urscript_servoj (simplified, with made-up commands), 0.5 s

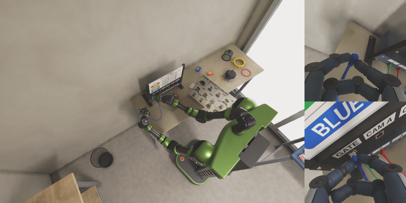R joints -22 29 81 3 -42 137, 774 11 1017, 65 -15 -74, -54 -78 -31, 0, tips 0 -9 146, 12 14 148, -12 -22 98. L joints 12 24 88 -116 77 -103, 743 205 1022, 67 -24 -70, 2 -94 35, 0, tips 0 6 144, 12 -16 146, -12 22 97. Torso joints 648. Base. Camera 141 541 2552, 36 -27 -89, -68 -73 -5
right: servoj([-0.3902, 0.5056, 1.4151, 0.0569, -0.7248, 2.3933])
right: rq_move(255)
right: set_thumb([0.000, -0.009, 0.146])
right: set_index([0.012, 0.014, 0.148])
right: set_middle([-0.012, -0.022, 0.098])
left: servoj([0.2009, 0.4174, 1.5358, -2.0221, 1.3465, -1.7966])
left: rq_move(255)
left: set_thumb([0.000, 0.006, 0.144])
left: set_index([0.012, -0.016, 0.146])
left: set_middle([-0.012, 0.022, 0.097])
set_torso([0.648])
set_base([0.000, 0.000, 0.0000])

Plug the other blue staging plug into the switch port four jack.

right: servoj([-0.3523, 0.4628, 1.4860, 0.2860, -0.7895, 2.1255])
right: set_thumb([0.000, -0.001, 0.142])
right: set_index([0.012, -0.005, 0.140])
right: set_middle([-0.012, -0.022, 0.097])
left: servoj([0.2014, 0.4160, 1.5389, -2.0222, 1.3478, -1.7956])
left: set_thumb([0.000, -0.009, 0.136])
left: set_index([0.012, 0.006, 0.137])
set_base([0.000, 0.000, 0.0002])
